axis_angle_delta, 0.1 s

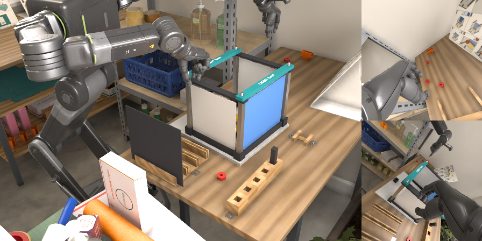R 470 -75 1087, 3 9 -100, 17 98 9, 23, tips 15 28 125, 24 66 126, 7 66 126, -10 40 66, -22 39 59. L 559 518 1033, 0 -1 -100, -18 -98 1, 28, tips 15 -17 124, 15 -76 126, 6 -44 74, -10 -40 66, -22 -39 59. Base. Camera 918 -1007 1629, -39 73 -56, 90 44 -5

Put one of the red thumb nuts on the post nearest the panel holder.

right position: 0.0 0.0 -0.1; rotation: 0.75 0.65 0.15 0.1; thumb: 0.0 0.0 0.0; index: 0.0 0.0 0.0; middle: 0.0 0.0 0.0; ring: 0.0 0.1 -0.1; little: 0.0 0.0 0.0
left position: 0.6 2.6 -3.2; rotation: 0.10 -0.01 0.99 6.5; gripper: 2.7; thumb: 0.0 0.0 0.0; index: 0.0 0.0 0.0; middle: 0.0 -0.1 0.0; ring: 0.0 0.0 0.0; little: 0.0 0.0 0.0
base: 0.0 0.0 0.0
